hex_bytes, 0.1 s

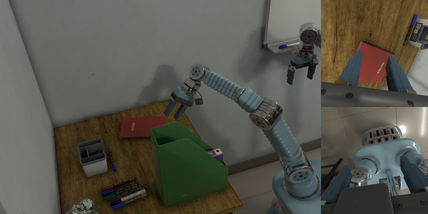R 566 861 1328, 0 100 0, 95 0 30, 94. L -25 914 1191, -58 78 -22, -74 -62 -26, 46. Camera 1037, -5 59 81, 100 8 0

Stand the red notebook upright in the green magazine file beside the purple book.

80080080080080080000073482A8D07558087ED82A
